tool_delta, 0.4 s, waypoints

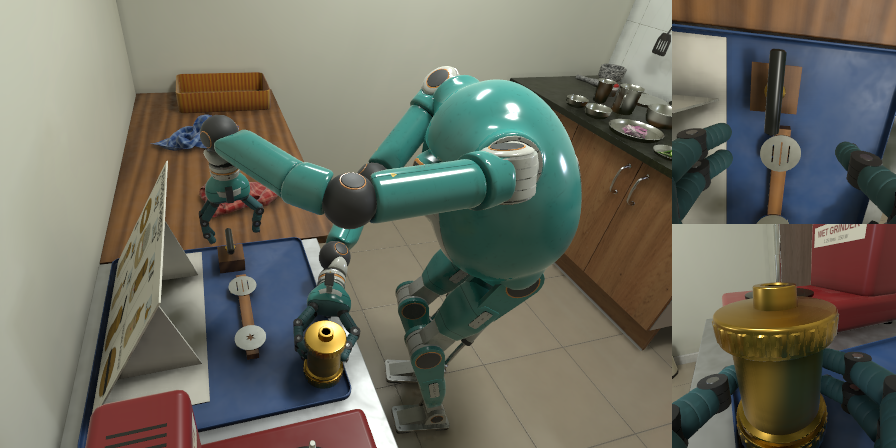R 20 680 519, -8 16 -98, -100 -1 8, 57, tips 0 -40 146, 12 33 146, -12 33 146. L -190 605 777, 4 100 1, 95 -4 32, 81, tips 0 49 145, 12 -48 146, -12 -49 147. Camera 737, 4 59 80, 100 -7 0

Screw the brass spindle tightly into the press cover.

R500500499500500500486t500529493i500480495m500480495 L531488510501500502501t500500500i500500500m500500500
